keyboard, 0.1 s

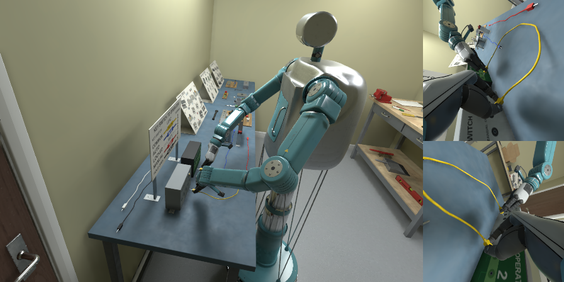R 12 712 1000, -43 90 2, -17 -6 -98, 1, tips 14 34 124, 17 56 126, 6 45 64. L -16 712 831, -40 91 13, -16 7 -99, 1, tips 14 -35 124, 16 -57 125, 7 -44 65. Base. Camera 770, 4 48 88, 100 -8 0

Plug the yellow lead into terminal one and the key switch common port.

R> a2 w1 x1 L> a3 w1 x1
